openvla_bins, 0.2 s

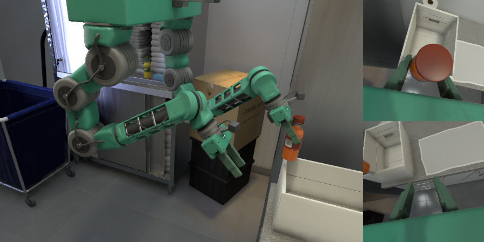R 174 145 780, 61 78 9, -36 38 -85, 46. L 408 60 935, 56 82 13, -37 39 -85, 54. Base. Camera 729, 4 -90 -43

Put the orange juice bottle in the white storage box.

128 128 128 128 128 128 113 156 143 110 129 126 128 122 128 128 128
